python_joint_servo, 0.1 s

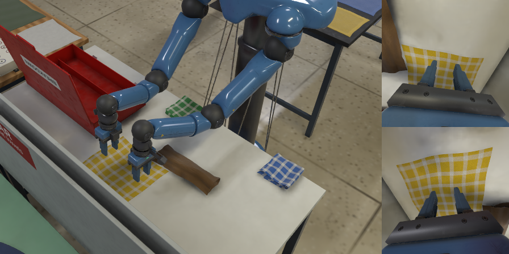R joints -11 50 66 -1 -110 -80, 695 -104 87, 10 1 -99, -99 -1 -10, 42. L joints -13 51 64 -1 -109 -78, 696 81 88, 10 0 -99, 99 0 10, 42. Torso joints 589. Base. Camera 1271 811 1305, -52 -45 -72, -67 74 3
right.servo_j([-0.185, 0.865, 1.149, -0.014, -1.912, -1.398])
right.gripper.move(0.042)
left.servo_j([-0.222, 0.882, 1.121, -0.020, -1.900, -1.358])
left.gripper.move(0.042)
torso.move(0.589)
base.move(0.000, 0.000, 0.000)

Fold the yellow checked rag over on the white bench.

right.servo_j([-0.185, 0.874, 1.124, -0.011, -1.905, -1.397])
left.servo_j([-0.223, 0.893, 1.076, -0.019, -1.884, -1.356])
